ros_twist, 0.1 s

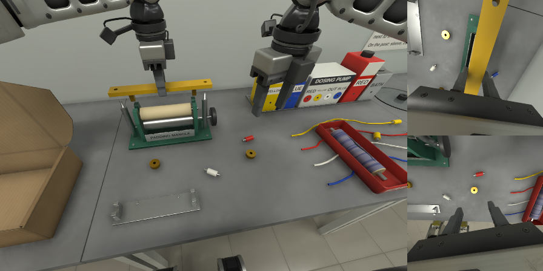R 397 -199 186, 0 0 -100, 29 -96 0, 57. L 529 45 178, 0 0 -100, 100 3 0, 32. Base. Head -8 46. Camera 120 -11 403, 69 -10 -72, -14 -99 0

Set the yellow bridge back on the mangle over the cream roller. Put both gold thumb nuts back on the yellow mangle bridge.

right_twist: {linear: {x: 0.000, y: 0.000, z: 0.000}, angular: {x: 0.00, y: 0.00, z: 0.00}}
right_gripper: {position: 0.057}
left_twist: {linear: {x: 0.003, y: 0.001, z: -0.041}, angular: {x: 0.00, y: 0.03, z: 0.00}}
left_gripper: {position: 0.016}
cmd_vel: {linear: {x: 0.000, y: 0.000}, angular: {z: 0.00}}
head: {pan: 0.00, tilt: 0.00}
